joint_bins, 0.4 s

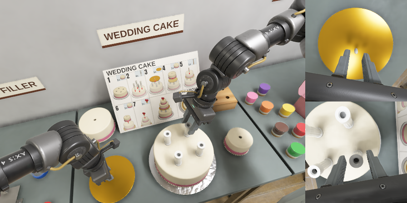R joints 113 30 -105 126 -59 9 110, 444 -112 168, 6 29 -95, 98 -21 0, 42. L joints 109 29 -125 111 -55 8 75, 492 211 59, -1 -10 -100, -100 6 0, 26. Torso joints 725. Base. Camera 189 139 704, 60 -29 -75, -51 -86 -8

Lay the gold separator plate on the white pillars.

148 142 124 117 103 162 91 98 116 126 127 123 132 119 125 0 128 128 128 128
